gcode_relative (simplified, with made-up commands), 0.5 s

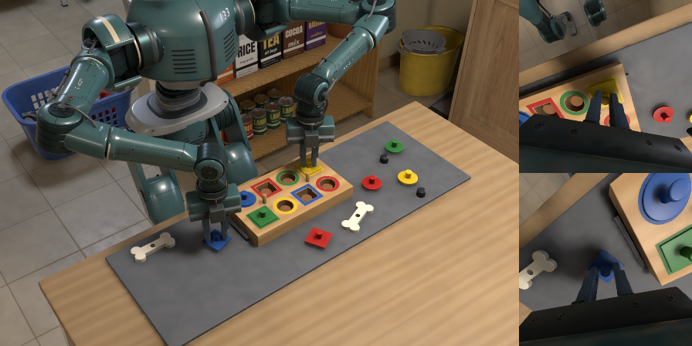R 463 -199 37, -1 0 -100, 34 94 0, 27. L 411 103 66, 0 0 -100, 53 85 0, 15. Base. Camera 1353 -683 1073, -63 43 -65, 57 82 -2

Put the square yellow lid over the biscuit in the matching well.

T1 G91 G1 X-0.1 Y-0.2 Z-0.5 A0.0 B0.0 C0.0 S12.2
T2 G91 G1 X0.0 Y0.3 Z-1.2 A-0.1 B0.0 C-0.5 S24.7
